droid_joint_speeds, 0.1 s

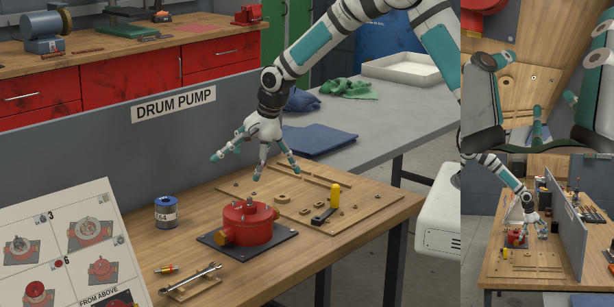R joints 14 30 103 1 30 42, 649 -143 968, 29 -6 -96, 51 -84 21, 109, tips 0 -67 147, 113 -37 129, 35 49 147, -35 49 147, -113 -37 129. Torso joints 701. Base. Camera -1 1384 1613, 40 -85 -35, -91 -42 -1

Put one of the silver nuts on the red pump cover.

[0.17, 0.80, -1.03, -0.06, 0.97, -0.45, 0.43, 0.000, 0.025, 0.000, 0.000, 0.000, 0.000, -0.020, -0.026, 0.000, 0.021, -0.026, 0.000, 0.000, 0.000, 0.000, 0.000, 0.000, 0.000, 0.00]
